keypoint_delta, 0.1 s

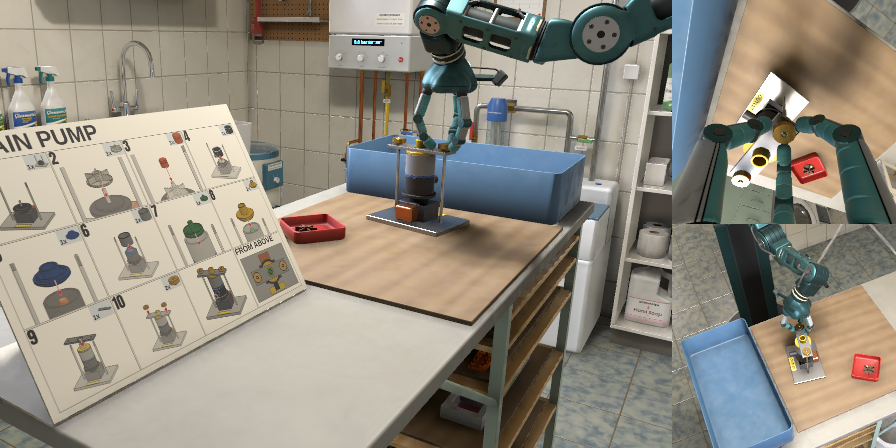R 210 195 1196, 0 100 0, -57 0 -83, 34, tips 0 -25 153, 22 12 152, -22 13 153. Base. Camera 371, 1 29 96, 100 -2 0

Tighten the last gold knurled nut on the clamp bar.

R500500499479500513521500487t500501500i500500500m500500500 B500500500
